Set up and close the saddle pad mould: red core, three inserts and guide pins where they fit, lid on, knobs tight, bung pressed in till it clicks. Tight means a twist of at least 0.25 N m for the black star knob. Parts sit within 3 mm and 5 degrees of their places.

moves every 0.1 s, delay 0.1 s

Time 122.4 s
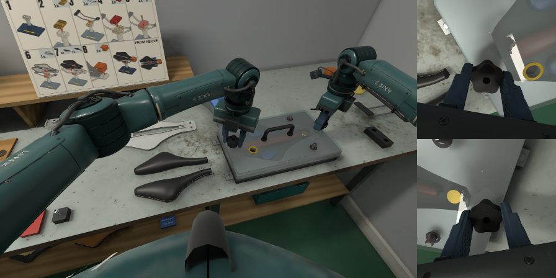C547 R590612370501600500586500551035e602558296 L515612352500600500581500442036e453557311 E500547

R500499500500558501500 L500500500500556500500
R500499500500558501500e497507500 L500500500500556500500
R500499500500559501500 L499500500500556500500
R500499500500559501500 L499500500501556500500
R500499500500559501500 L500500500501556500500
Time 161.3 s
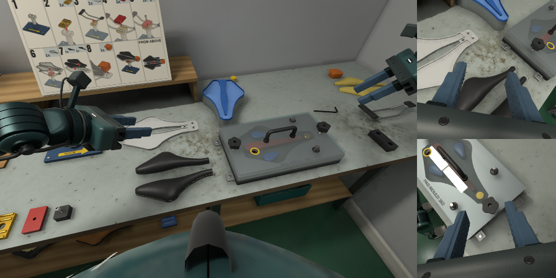C547 R600580366440578519529499596046e617553285 L457584339553557563577498437051e369552259 E500547

B509477540
B510474546
B512471551
B513468556
B514466560
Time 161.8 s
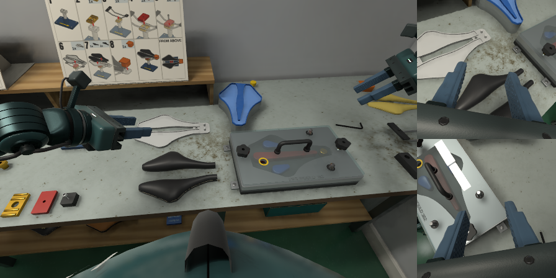C547 R600580366440578519529499596046e617553287 L457583339553557563577498437051e370552258 E500547

B515465563
B516464564
B516463565
B516463565
B515464564
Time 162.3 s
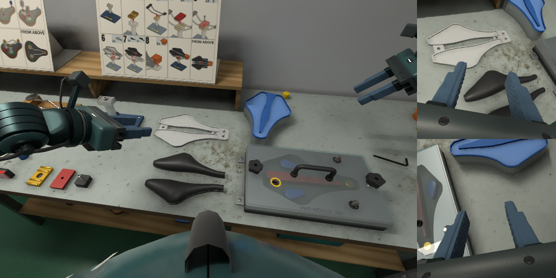C547 R600580366440578519529499596046e617553287 L457584339553557563577498437051e369552258 E500547

B515465563
B514466560
B513468556
B512471551
B511474546
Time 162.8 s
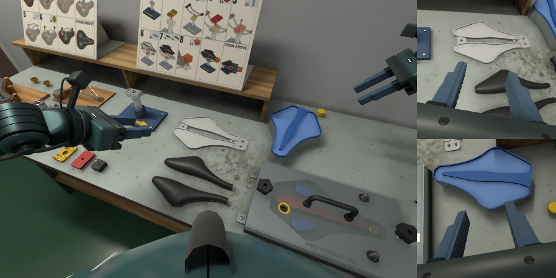C547 R600580366440578519529499596046e616553286 L457583339553557563577498437051e369552259 E500547

B509477540
B507481533
B506485526
B504489519
B502493512
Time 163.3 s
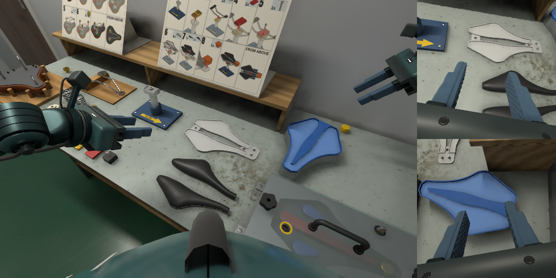C547 R600580366440578519529499596046e616553284 L457584339553557563577498437051e369552260 E500547

hold
hold
hold
hold
hold
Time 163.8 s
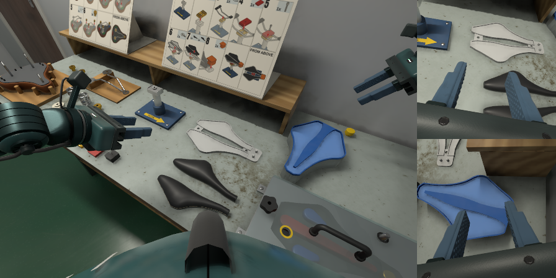C547 R600580366440578519529499596046e616553284 L457584339553557563577498437051e368552260 E500547

R504506502501505501500
R507513504502510502500
R512520506503516504500
R516525509505521505500
R519531510505525506500
